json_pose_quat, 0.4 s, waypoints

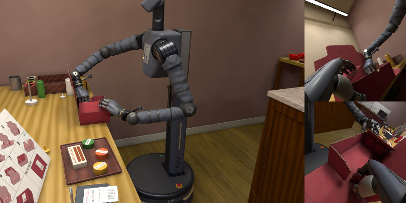R 487 -138 797, -13 -1 -99, -28 96 2, 0, tips 16 37 124, 21 53 126, 4 51 124, -12 47 121, -27 49 109. L 382 87 858, 41 -76 -50, -46 30 -84, 77, tips 17 -3 126, 21 -93 126, 4 -97 125, -12 -92 122, -28 -93 107. Base. Camera 554 1522 1480, -28 -88 -37, -96 29 2
{"right": {"position": [0.487, -0.138, 0.797], "rotation": [0.066, 0.139, -0.988, -0.003], "gripper": 0.000, "thumb": [0.016, 0.037, 0.124], "index": [0.021, 0.053, 0.126], "middle": [0.004, 0.051, 0.124], "ring": [-0.012, 0.047, 0.121], "little": [-0.027, 0.049, 0.109]}, "left": {"position": [0.382, 0.087, 0.858], "rotation": [0.056, -0.320, 0.805, -0.497], "gripper": 0.077, "thumb": [0.017, -0.003, 0.126], "index": [0.021, -0.093, 0.126], "middle": [0.004, -0.097, 0.125], "ring": [-0.012, -0.092, 0.122], "little": [-0.028, -0.093, 0.107]}, "base": [0.000, 0.000, 0.000]}

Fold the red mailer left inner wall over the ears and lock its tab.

{"right": {"position": [0.487, -0.141, 0.786], "rotation": [0.070, 0.142, -0.987, -0.002], "thumb": [0.015, 0.041, 0.123], "index": [0.020, 0.048, 0.124], "middle": [0.004, 0.053, 0.125], "ring": [-0.013, 0.047, 0.121], "little": [-0.027, 0.050, 0.109]}, "left": {"position": [0.384, 0.086, 0.854], "rotation": [0.063, -0.329, 0.817, -0.469], "gripper": 0.071, "thumb": [0.015, -0.006, 0.126], "index": [0.021, -0.089, 0.126], "middle": [0.004, -0.094, 0.125], "ring": [-0.012, -0.090, 0.122], "little": [-0.028, -0.091, 0.109]}}
